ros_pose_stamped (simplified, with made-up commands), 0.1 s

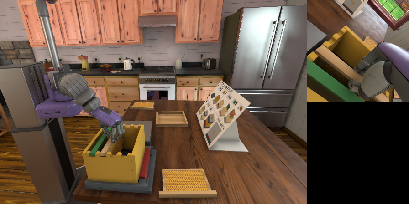R 435 -516 156, -6 2 -100, 99 -14 -6, 13, tips 15 32 122, 21 61 122, 4 61 123, -13 60 120, -28 58 108. Base. Camera 549 -1034 494, 8 93 -37, 99 -10 -3
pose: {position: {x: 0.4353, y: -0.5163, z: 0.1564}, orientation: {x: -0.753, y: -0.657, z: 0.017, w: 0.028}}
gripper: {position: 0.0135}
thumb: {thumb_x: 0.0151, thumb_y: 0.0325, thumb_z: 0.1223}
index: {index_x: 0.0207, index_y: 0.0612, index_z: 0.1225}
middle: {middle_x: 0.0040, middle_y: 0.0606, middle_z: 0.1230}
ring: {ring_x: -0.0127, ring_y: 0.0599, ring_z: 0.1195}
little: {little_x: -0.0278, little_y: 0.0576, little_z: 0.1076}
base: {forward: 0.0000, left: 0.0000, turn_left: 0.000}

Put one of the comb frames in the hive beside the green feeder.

pose: {position: {x: 0.4350, y: -0.5158, z: 0.1547}, orientation: {x: -0.753, y: -0.657, z: 0.018, w: 0.027}}
gripper: {position: 0.0000}
thumb: {thumb_x: 0.0135, thumb_y: 0.0505, thumb_z: 0.1153}
index: {index_x: 0.0201, index_y: 0.0533, index_z: 0.1207}
middle: {middle_x: 0.0044, middle_y: 0.0528, middle_z: 0.1199}
ring: {ring_x: -0.0124, ring_y: 0.0576, ring_z: 0.1188}
little: {little_x: -0.0277, little_y: 0.0576, little_z: 0.1076}
